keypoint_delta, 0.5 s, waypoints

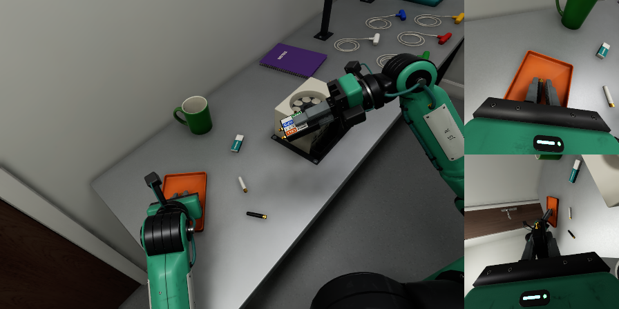R 93 420 399, -92 37 -12, 35 92 15, 21. L -209 594 344, -14 66 74, 98 0 19, 16. Camera 616, -10 78 62, 99 13 0

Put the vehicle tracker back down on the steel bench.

R500500500508519503493480497 L505423492513497501512498506
